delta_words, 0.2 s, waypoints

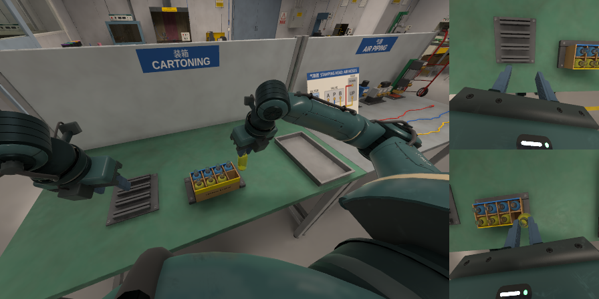R 62 318 353, -15 93 33, 90 -1 44, 17. L -274 312 215, -5 94 34, 99 0 15, 50. Base. Head -23 41. Camera 496, 0 66 75, 100 0 0

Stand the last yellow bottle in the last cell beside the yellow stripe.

R left 27 down 7 near 9 ccw 2 close 17 L right 0 B500500500 E500500
